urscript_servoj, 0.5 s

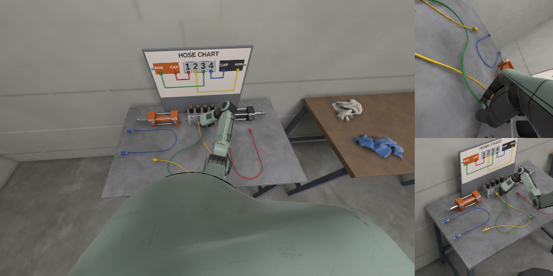R joints 34 32 67 41 -93 -111, 662 -226 49, 33 -9 -94, 27 96 0, 6, tips 19 38 149, 21 74 151, 8 52 90, -13 48 79. Torso joints 724. Base. Head -20 57. Camera 95 -24 831, 51 -19 -84, -35 -94 0
servoj([0.5890, 0.5576, 1.1729, 0.7185, -1.6194, -1.9307])
rq_move(241)
set_thumb([0.019, 0.038, 0.149])
set_index([0.021, 0.074, 0.151])
set_middle([0.008, 0.052, 0.090])
set_ring([-0.013, 0.048, 0.079])
set_torso([0.724])
set_base([0.000, 0.000, 0.0000])
set_head([-0.3536, 1.0021])

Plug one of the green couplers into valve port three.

rq_move(255)
set_thumb([0.020, 0.042, 0.149])
set_index([0.021, 0.066, 0.151])
set_base([0.000, 0.000, 0.0002])
